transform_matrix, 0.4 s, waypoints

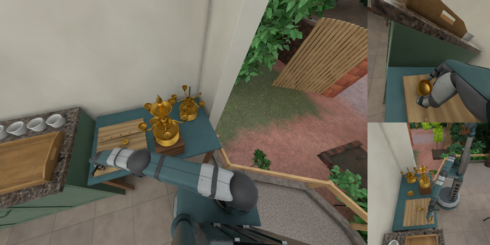R 197 750 44, -16 7 -98, 43 90 0, 33, tips 15 14 124, 15 80 125, 6 43 74. Base. Head 3 56. Camera 11 177 895, 56 3 -83, 5 -100 0
matrix: -0.891 0.426 -0.158 0.197 0.420 0.905 0.073 0.750 0.174 -0.002 -0.985 0.044; gripper: 0.033; thumb: 0.015 0.014 0.124; index: 0.015 0.080 0.125; middle: 0.006 0.043 0.074
base: 0.000 0.000 0.000
head: 0.052 0.979

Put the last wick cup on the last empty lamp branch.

matrix: -0.891 0.426 -0.158 0.197 0.420 0.905 0.073 0.750 0.174 -0.001 -0.985 0.044; gripper: 0.022; thumb: 0.015 0.022 0.124; index: 0.015 0.072 0.125; middle: 0.006 0.043 0.075
